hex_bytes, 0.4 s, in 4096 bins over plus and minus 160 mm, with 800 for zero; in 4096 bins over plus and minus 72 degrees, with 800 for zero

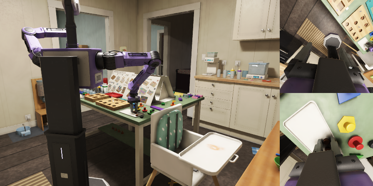R -51 483 1438, 0 100 0, 88 0 47, 30. L -601 44 1645, 0 100 0, 98 0 -18, 94. Base. Camera 504, 0 22 97, 100 0 0

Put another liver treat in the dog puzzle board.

804801805800800800D2F800800800800800800000800800800
